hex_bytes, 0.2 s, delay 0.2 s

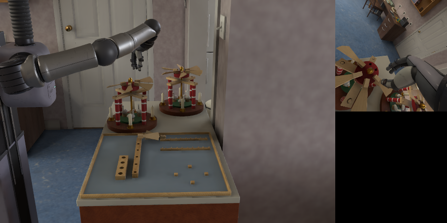R -133 341 1445, -4 100 -3, -53 0 85, 24, tips 12 21 105, 20 57 105, 6 58 105, -8 34 55. Base. Camera 598, 0 35 94, 100 1 0

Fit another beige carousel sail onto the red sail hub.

7FD80A7FD80280D81DB24800800800800800800800800800800800800800953800
